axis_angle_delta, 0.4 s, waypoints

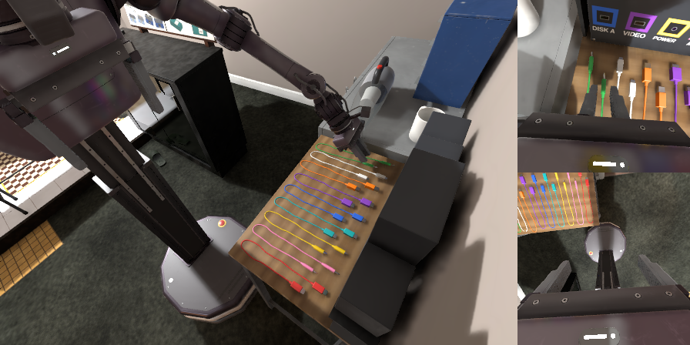R 308 -5 495, 0 0 -100, 0 -100 0, 110. L 485 520 40, 64 7 -77, 10 -100 0, 20. Base. Camera 627 -61 676, -49 41 -77, 77 61 -16

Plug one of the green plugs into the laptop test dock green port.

right position: 0.0 0.1 0.0
left position: 1.1 0.0 -1.8; rotation: -0.33 0.73 0.61 0.1
base: -0.1 0.0 0.0
